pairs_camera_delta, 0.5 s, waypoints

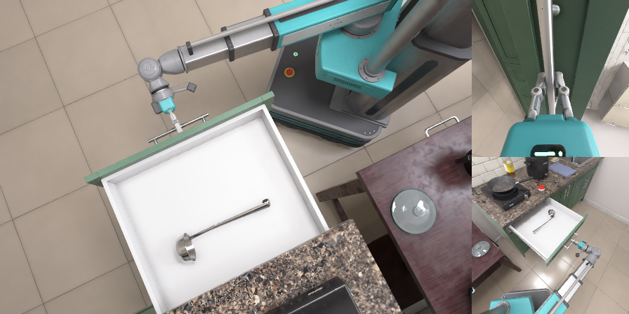R -172 -83 1089, 42 90 12, 12 7 -99, 11. Camera 1092, 0 -18 -98

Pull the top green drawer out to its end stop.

position x=-7 y=-12 z=+2 rotation rx=+0.0 ry=+0.0 rz=+0.4 grip=-10
